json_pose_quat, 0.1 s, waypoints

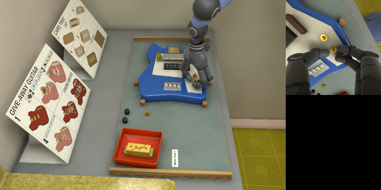R 679 -248 61, -1 0 -100, -89 45 1, 16, tips 0 -22 159, 15 19 161, -15 15 159. Base. Camera 490 762 911, 29 -68 -67, -93 -35 -5
{"arm": {"position": [0.679, -0.248, 0.061], "rotation": [0.006, 0.523, -0.852, -0.002], "gripper": 0.016, "thumb": [0.000, -0.022, 0.159], "index": [0.015, 0.019, 0.161], "middle": [-0.015, 0.015, 0.159]}, "base": [0.000, 0.000, 0.000]}

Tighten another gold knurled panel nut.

{"arm": {"position": [0.675, -0.247, 0.060], "rotation": [0.002, 0.752, -0.660, -0.001], "gripper": 0.017, "thumb": [0.000, -0.020, 0.159], "index": [0.015, 0.020, 0.160], "middle": [-0.015, 0.019, 0.160]}, "base": [0.000, 0.001, -0.001]}
